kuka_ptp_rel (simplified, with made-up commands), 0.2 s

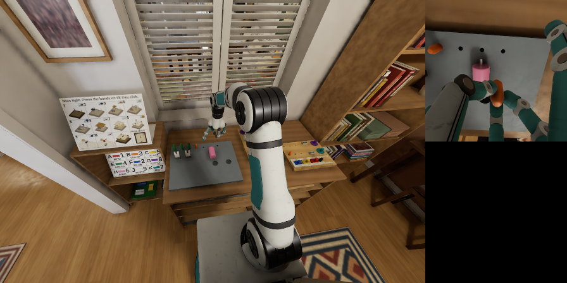R joints -5 33 89 1 56 144, 658 76 161, 0 0 -100, -76 -65 0, 11, tips 0 -12 145, 90 -29 145, 9 12 146, -8 12 146, -89 -29 145. Torso joints 644. Base. Head -8 48. Camera 34 200 809, 65 -11 -75, -14 -99 2

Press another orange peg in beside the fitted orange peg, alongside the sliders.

PTP_REL {A1 4.42, A2 -2.79, A3 2.83, A4 0.02, A5 0.02, A6 -4.44}
GRIP(25.9)
